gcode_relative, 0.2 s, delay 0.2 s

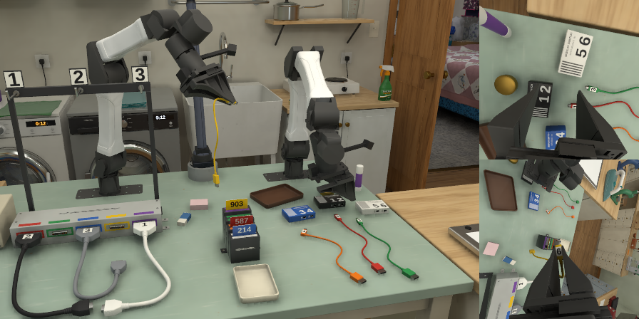R 316 37 334, 45 46 -76, 67 40 63, 10. L 329 368 55, 1 26 -97, 100 -5 0, 68. Camera 1367 -162 586, -91 19 -36, 21 98 0

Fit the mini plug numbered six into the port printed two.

T1 G91 G1 X0.0 Y0.0 Z0.0 A0.0 B0.0 C0.0 S0.1
T2 G91 G1 X-13.3 Y-22.8 Z-5.1 A0.1 B0.0 C1.2 S68.3
